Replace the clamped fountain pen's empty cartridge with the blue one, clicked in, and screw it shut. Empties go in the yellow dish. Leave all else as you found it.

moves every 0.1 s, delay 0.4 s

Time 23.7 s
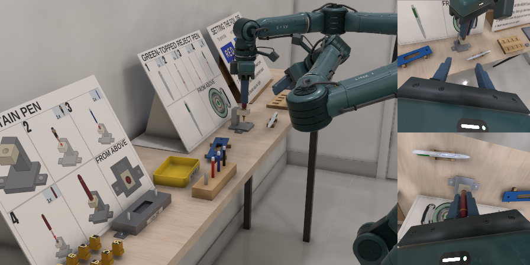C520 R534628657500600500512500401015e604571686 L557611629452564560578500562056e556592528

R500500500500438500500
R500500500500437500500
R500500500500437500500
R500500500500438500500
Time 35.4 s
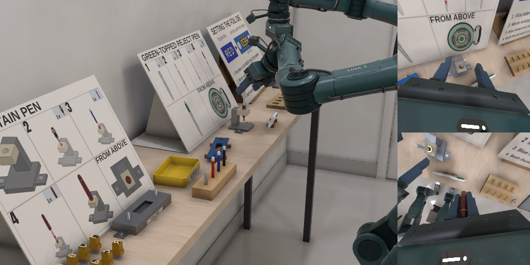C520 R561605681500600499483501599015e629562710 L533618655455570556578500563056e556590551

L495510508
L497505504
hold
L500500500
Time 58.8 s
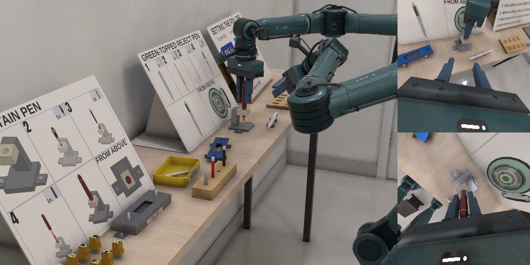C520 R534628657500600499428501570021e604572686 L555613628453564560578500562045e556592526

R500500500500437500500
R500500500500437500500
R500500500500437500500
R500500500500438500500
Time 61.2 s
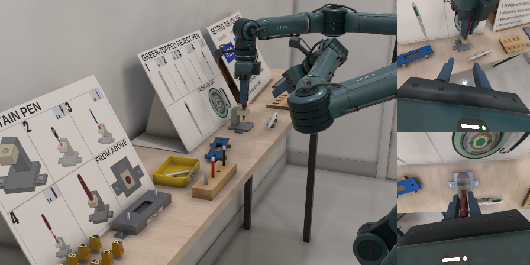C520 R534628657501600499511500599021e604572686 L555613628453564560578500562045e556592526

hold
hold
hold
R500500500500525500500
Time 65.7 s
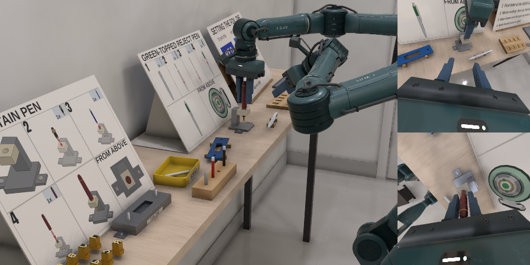C520 R534629657501600499416501554021e604572686 L555613628453564560578500562045e556593526

R500500500500437500500
R500500500500438500500
R500500500500438500500
R500500500500437500500
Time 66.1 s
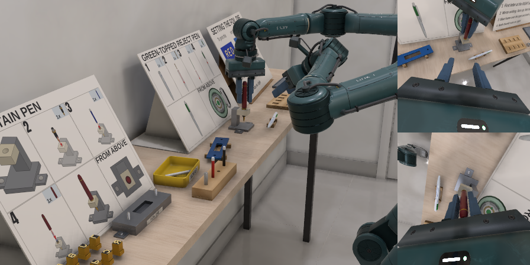C520 R534629657501600499405500468021e604572686 L555613628453564560578500562045e556593526

R500500500500437500500
R500500500500438500500
R500500500500438500500
R500500500500437500500
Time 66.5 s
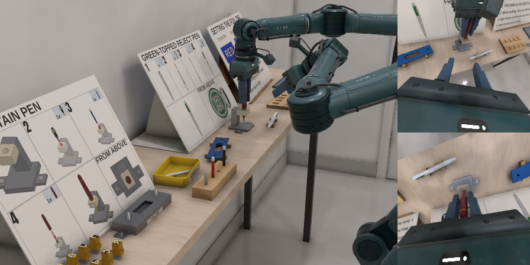C520 R534629657501600500466500406021e604572686 L555613628453564560578500562045e556593526

R500500500500437499500
R500500500500437499500
R500500500499437500500
R500500500499438500500
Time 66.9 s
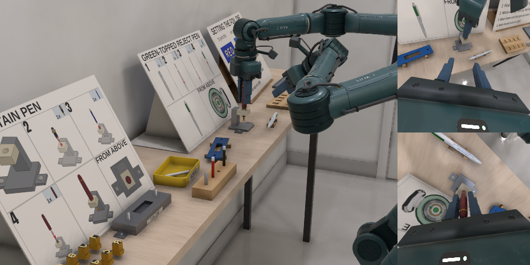C520 R534629657500600500552500415021e604572686 L555613628453564560578500562045e556593526

R500500500500438500500
R500500500500437500500
R500500500500437500500
R500500500500438500500
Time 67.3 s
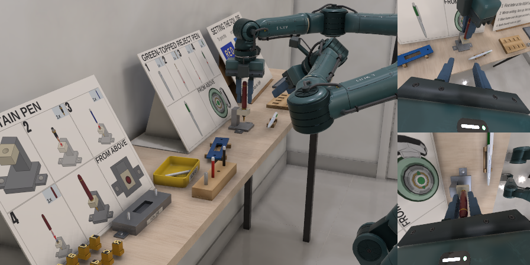C520 R534629657501600499599499489021e604572686 L555613628453564560578500562045e556593526

R500500500500438500500
R500500500500437500500
R500500500500441500497
R500500500500462500500
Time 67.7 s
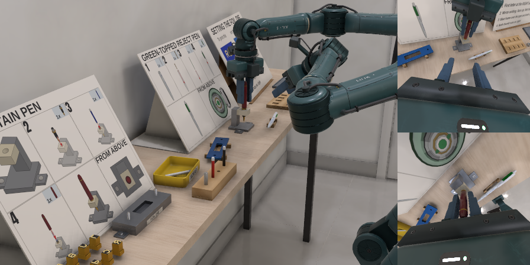C520 R534629657500600499571500571021e604572686 L555613628453564560578500562045e556593526

hold
R500500500500498500497
hold
R500500500500500500497
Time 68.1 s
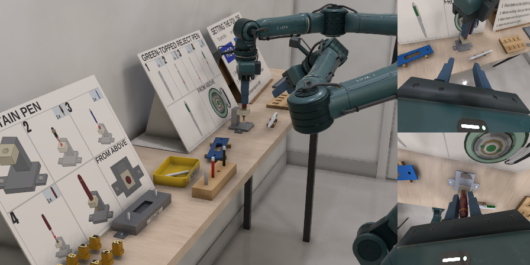C520 R534629657500600499500501600021e604572686 L555613628453564560578500562045e556593526

hold
hold
R500500500500500500496
R500500500500500500509
hold
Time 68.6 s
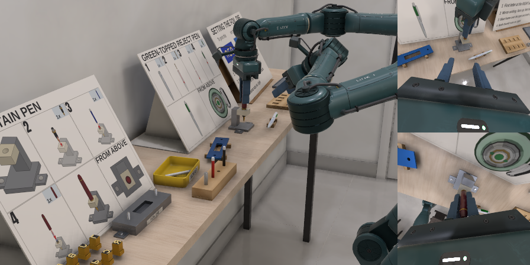C520 R534629657500600499477501597014e604572686 L555613628453564560578500562045e556593526

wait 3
R500500500500525500500
R500501500500550500500
R500501500500562500500
R500501500500563500500
R500501500500563500500
R500501500500562500500
R500501500500562500500
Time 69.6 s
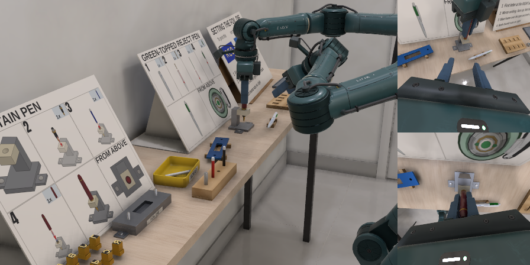C520 R534629657500600499511501599014e604572686 L555613628453564560578500562045e556593526

R500501500500563500500e500497500
R500501500500563500500
R500501500500562500500
R500501500500562500500
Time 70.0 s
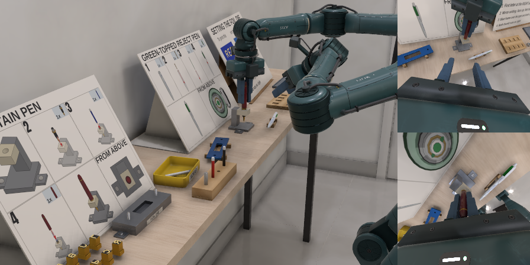C520 R534629657500600499590500543014e604572686 L555613628453564560578500562045e556593526

R500501500500563500500
R500500500500563500500
R500500500500563500500
R500501500500562500500
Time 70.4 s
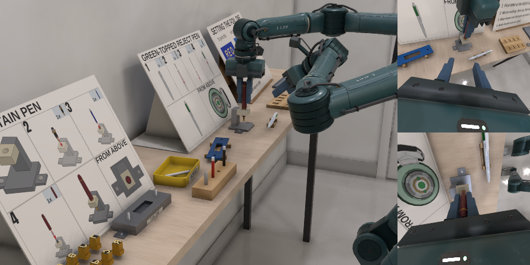C520 R534629657500600499590500456014e604571686 L555613628453564560578500562045e556592526

R500501500500562500500
R500500500500563500500
R500500500500563500500
R500501500500563500500
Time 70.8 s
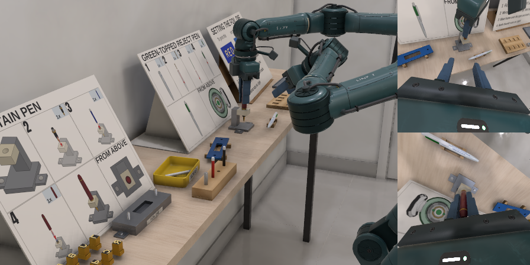C520 R534629657500600499521499402014e604572686 L555613628453564560578500562045e556592526

R500500500500562500500
R500500500500562500500
R500500500500563500500
R500500500500563500500
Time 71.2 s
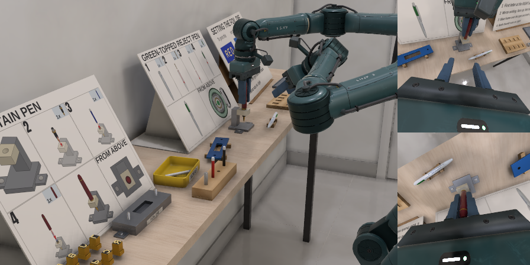C520 R534629657500600500437500423014e604572686 L555613628453564560578500562045e556592526

R500500500500563500500
R500500500500562500500
R500500500500558500500
R500500500500538500500
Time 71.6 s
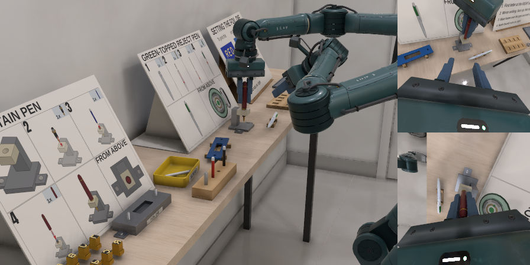C520 R534629657500600499400500501014e604572686 L555613628453564560578500562045e556592526

hold
R500500500500503500500
hold
hold
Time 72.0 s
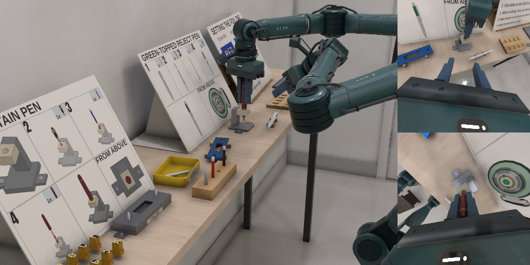C520 R534629657501600499434501575014e604573686 L555613628453564560578500562045e556592526

R500500500500499500510
R500500500500499500507
R500500500500500500500
hold
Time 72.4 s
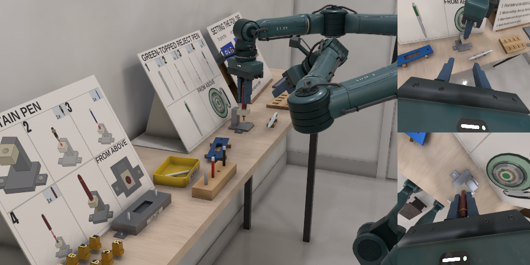C520 R534629657501600499439501579014e604573686 L555613628453564560578500562045e556592526

R500500500500496500500
R500500500500475500500
R500500500500452500500
R500500500500440500500
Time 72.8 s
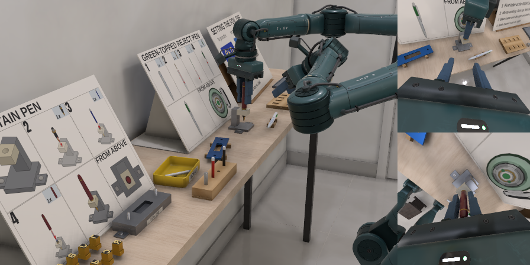C520 R534629657501600499439501579021e604573686 L555613628453564560578500562045e556592526

R500500500500438500500
R500500500500437500500
R500500500500437500500
R500500500500438500500
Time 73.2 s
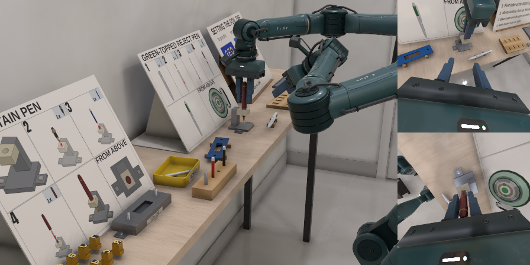C520 R534629657501600499410501544021e604573686 L555613628453564560578500562045e556592526

R500500500500438500500
R500500500500437500500
R500500500500437500500
R500500500500438500500
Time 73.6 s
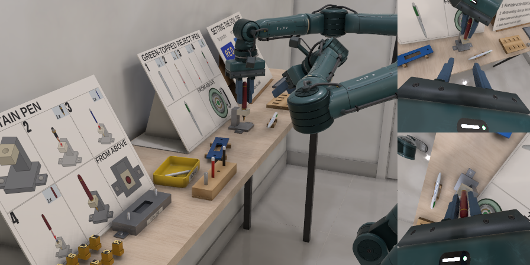C520 R534629657501600499410500457021e604572686 L555613628453564560578500562045e556592526

R500500500500438500500
R500500500500437500500
R500500500500437500500
R500500500500437500500
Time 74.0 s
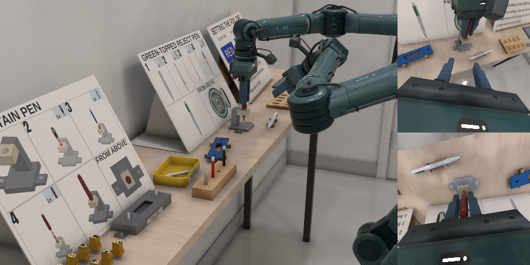C520 R534629657501600500477500403021e604572686 L555613628453564560578500562045e556592526

R500500500500438499500
R500500500500437499500
R499500499499437500500
R500500500499437500500
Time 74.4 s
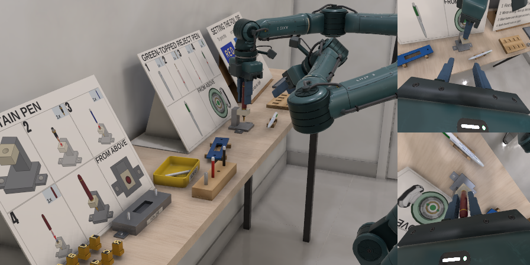C520 R534629657500600500562500422021e604572686 L555613628453564560578500562045e556592526

R500501500500438500500
R500501500500438500500
R500500500500437500500
R500500500500437500500
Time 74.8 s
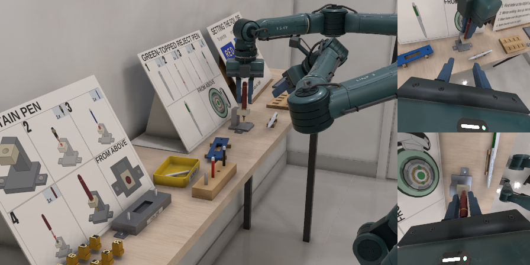C520 R534629657501600499599499489021e603572686 L555613628453564560578500562045e556592526

R500500500500438500500
R500500500500438500500
R500500500500441500497
R500500500500462500500
